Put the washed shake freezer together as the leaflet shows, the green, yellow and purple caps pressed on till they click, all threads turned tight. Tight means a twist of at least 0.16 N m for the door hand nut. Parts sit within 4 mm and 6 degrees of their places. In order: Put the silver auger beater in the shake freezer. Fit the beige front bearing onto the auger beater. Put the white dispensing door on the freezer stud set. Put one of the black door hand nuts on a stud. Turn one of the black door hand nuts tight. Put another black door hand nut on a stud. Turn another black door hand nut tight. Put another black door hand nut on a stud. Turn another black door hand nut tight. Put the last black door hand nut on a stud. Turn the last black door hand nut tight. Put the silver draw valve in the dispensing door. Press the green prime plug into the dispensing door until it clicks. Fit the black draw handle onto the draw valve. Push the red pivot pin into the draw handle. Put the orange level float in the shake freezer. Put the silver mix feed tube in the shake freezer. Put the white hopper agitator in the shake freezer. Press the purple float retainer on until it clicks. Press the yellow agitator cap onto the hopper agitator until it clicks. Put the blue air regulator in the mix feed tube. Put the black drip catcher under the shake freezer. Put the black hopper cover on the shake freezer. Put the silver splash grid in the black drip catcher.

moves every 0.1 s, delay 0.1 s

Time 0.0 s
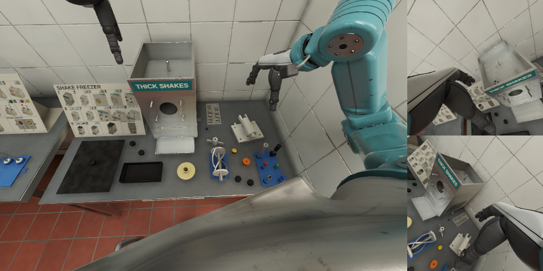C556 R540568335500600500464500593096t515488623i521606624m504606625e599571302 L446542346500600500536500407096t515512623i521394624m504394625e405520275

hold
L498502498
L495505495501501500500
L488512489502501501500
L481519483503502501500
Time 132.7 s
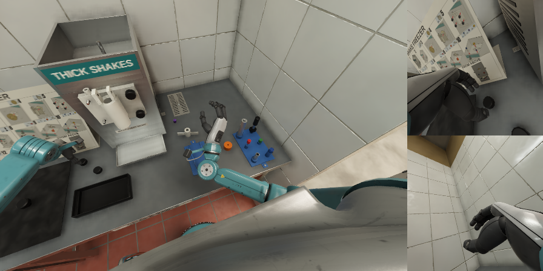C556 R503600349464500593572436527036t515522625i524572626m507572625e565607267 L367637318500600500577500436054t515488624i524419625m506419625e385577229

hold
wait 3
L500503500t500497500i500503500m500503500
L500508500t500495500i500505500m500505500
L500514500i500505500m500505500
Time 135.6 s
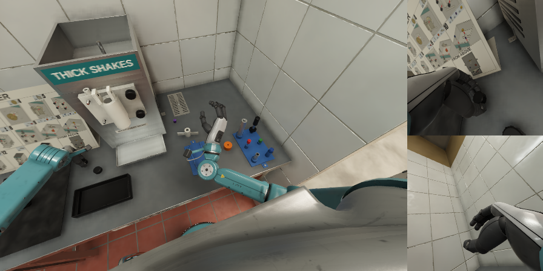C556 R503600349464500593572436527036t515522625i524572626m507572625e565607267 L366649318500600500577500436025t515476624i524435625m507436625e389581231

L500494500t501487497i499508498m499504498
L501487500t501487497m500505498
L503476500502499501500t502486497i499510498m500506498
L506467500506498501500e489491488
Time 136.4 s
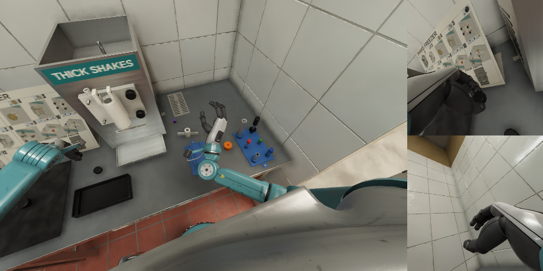C556 R503600349464500593572436527036t515522625i524572626m507572625e565607267 L373630318497598518580513442022t515473624i525436626m506437625e384579220

L521475498519495501500
L522476498519495502500m499507497
L522477498519495502500t504482495
L522477498520495501500e508511489
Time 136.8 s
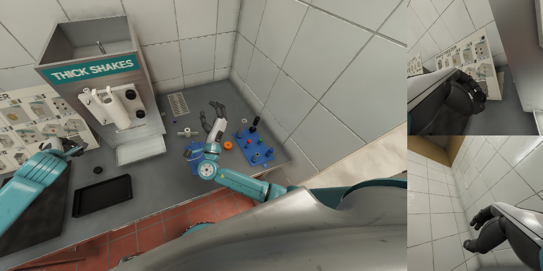C556 R503600349464500593572436527036t515522625i524572626m507572625e565607267 L382619318493589545583530453021t514473624i525436626m506437625e386583213

L522477498520495501500
L523477498519495502500i497512496m500505499
L523477498519495502500
L522477499519495502500
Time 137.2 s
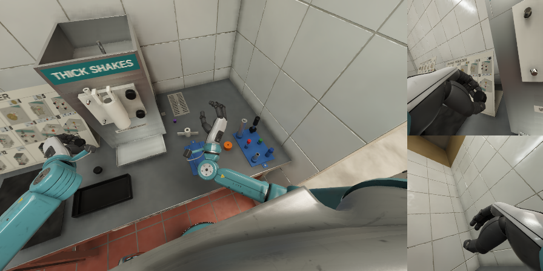C556 R503600349464500593572436527036t515522625i524572626m507572625e565607267 L391608318487573567585543470021t515473624i525436626m506438624e392589210

L521478499519495502500
L522478499519495502500e519515502
L523478499520495502500e520514505
L523477500520495502500
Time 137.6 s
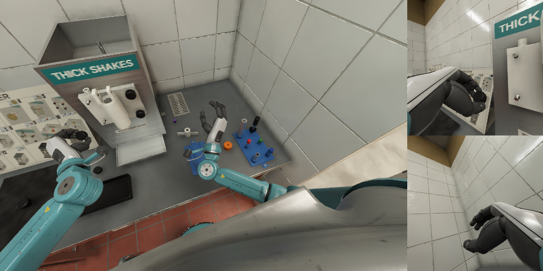C556 R503600349464500593572436527036t515522625i524572626m507572625e565607267 L401596318478547585585552493021t515473624i525436626m506438625e400596211

L522478500519495502500
L522478500519495502500
L522478500519495502500
L521478501519496502500
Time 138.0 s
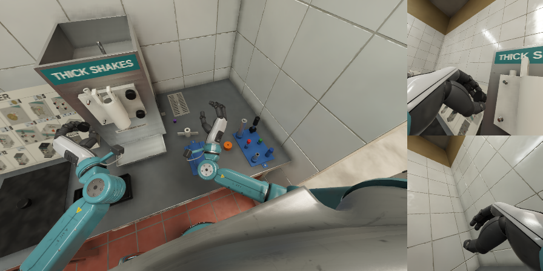C556 R503600349464500593572436527036t515522625i524572626m507572625e565607267 L409587318471525593584553512021t515473624i525436626m506438625e410601215

L517480506517496501500
L512484511515496501500e514503523
L505489514509498501500
L500495513504499501500
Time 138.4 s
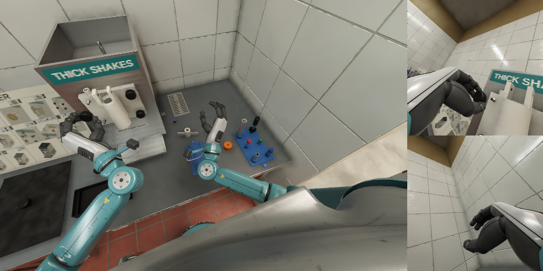C556 R503600349465500593572436527036t515522625i524572626m507572625e565607267 L415578321466502594581550529021t515473624i525436626m506438625e416603223

L498499508501500500500
Li497513496m501504498
hold
hold
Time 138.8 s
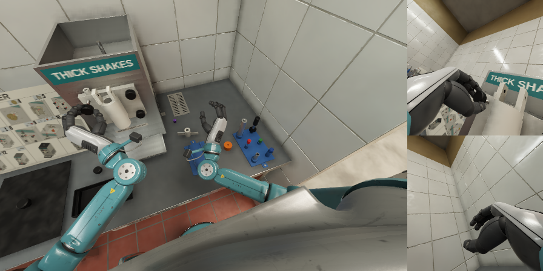C556 R503600349464500593572436527036t515522625i524572626m507572625e565607267 L415577324465500594581550530021t515473624i524436626m506438625e417603225

hold
L498501503t502488497i498511496m500502499
L496501507
L496501508
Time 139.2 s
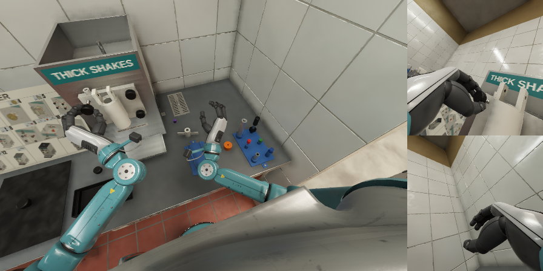C556 R503600349464500593572436527036t515522625i524572626m507572625e565607267 L414578325465500594581550530022t515473624i524436626m506437625e417602226

L497500507
L498500506
L499500506
hold
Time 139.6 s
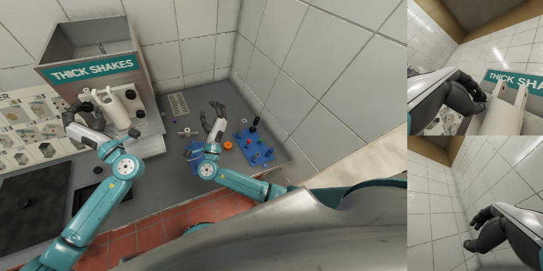C556 R503600349464500593572436527036t515522625i524572626m507572625e565607267 L413578328466500594581550530022t515473624i524436625m506437624e417602228

L499500501
hold
hold
L499500502
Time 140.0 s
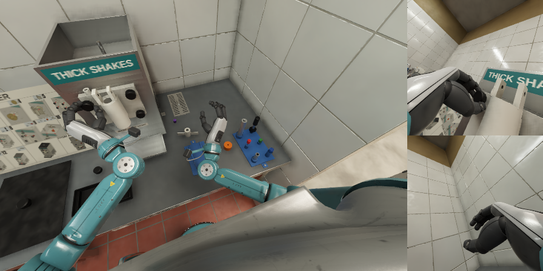C556 R503600349464500593572436527036t515522625i524572626m507572625e565607267 L413578328466500594581550530022t515473624i524436625m506437624e417602228

L498500504499500503500
L499500504494500517500
L499500502489500532500t501486497
L499501502486500539500t501484496i498512497
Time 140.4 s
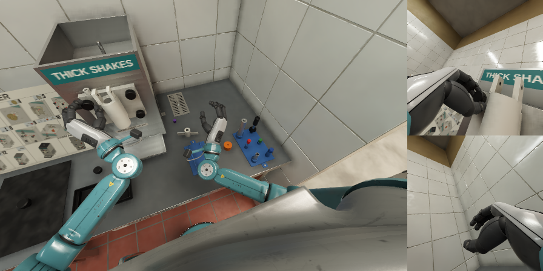C556 R503600349464500593572436527036t515522625i524572626m507572625e565607267 L412577329465500594567570525022t516474624i524436625m506437624e412600227

L500501501485500541500t501482495i498513496m500503499e465483491
L500501501484500541500t501482495
L499501502485500538500i498514495m500504499
L499501502491500525500t501483495
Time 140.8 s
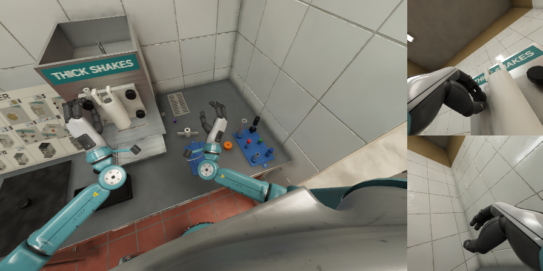C556 R503600349464500593572436527036t515522625i524572626m507572625e565607267 L412577329465500594517598506021t515472624i524435626m506437624e398593223

L499502501496500510500
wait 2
Lt501487497i498511497m500503499
Lt500496499i499504499m500501500
Lt500501500i500499500m500499500
Lt500501500i500499500m500499500
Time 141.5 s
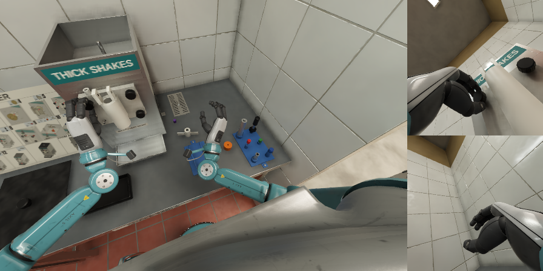C556 R503600349464500593572436527036t515522625i524572626m507572625e565607267 L412577329465500594508600504023t515473624i524434626m506436625e396591222

Lt500502500i500498500m500498500
Lt500502500i500498500m500497500
L500501501t500505500i500495500m500494500
Lt500504500i499496499m500493500
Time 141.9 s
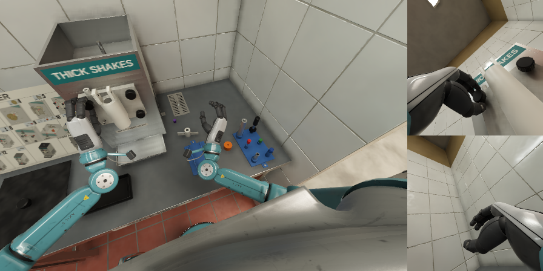C556 R503600349464500593572436527036t515522625i524572626m507572625e565607267 L412578329465500594508600503029t515476624i525430626m506433625e396591222

Lm500495500
Lt500501500m500498500
L500499500
L501494499i500501500
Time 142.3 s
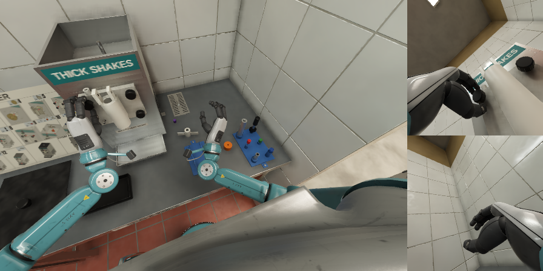C556 R503600349464500593572436527036t515522625i524572626m507572625e565607267 L412578330465500594508600503036t515478624i524428625m506428625e397591222

L501489497
L497489496
L492491496
L491490496t500495500
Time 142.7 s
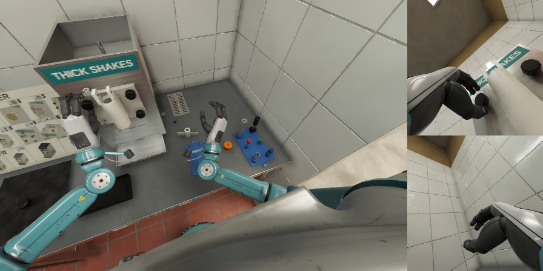C556 R503600349464500593572436527036t515522625i524572626m507572625e565607267 L411574328465501594508600502041t516485625i524429625m506428625e395590220

L494489497t500492499
L499488499t500490499
L503488501t502488499
L507489502t505488499
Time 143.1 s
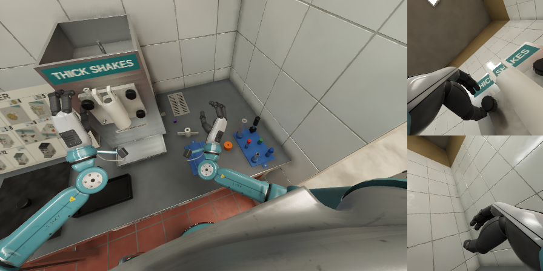C556 R503600349464500593572436527036t515522625i524572626m507572625e566607267 L409570328465500594508600503039t509483624i524429625m506428625e393589220

L511492504t508489499
L514498505t509493499
L514504506t509499500
L510510505t506504501
